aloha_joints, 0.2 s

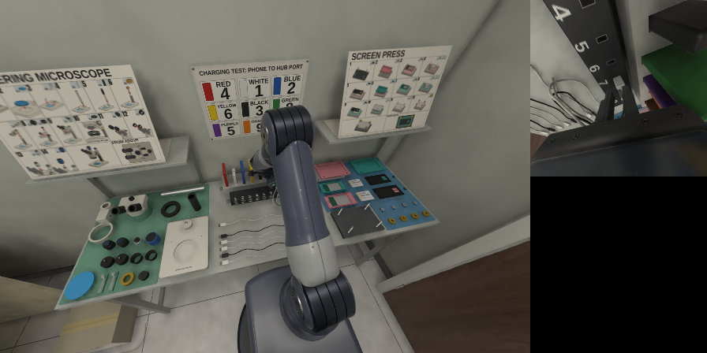R joints -6 51 87 -38 43 126, 556 -44 79, 14 -41 -90, 99 1 15, 18. Torso joints 539. Base. Head -12 48. Camera 16 138 762, 65 -14 -74, -21 -98 0
[-0.101, 0.884, 1.514, -0.662, 0.754, 2.192, 0.16, 0.539, 0.000, 0.000, 0.000, -0.210, 0.839]

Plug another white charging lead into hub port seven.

[-0.097, 0.891, 1.510, -0.658, 0.755, 2.185, 0.16, 0.538, 0.000, 0.000, 0.000, -0.211, 0.839]
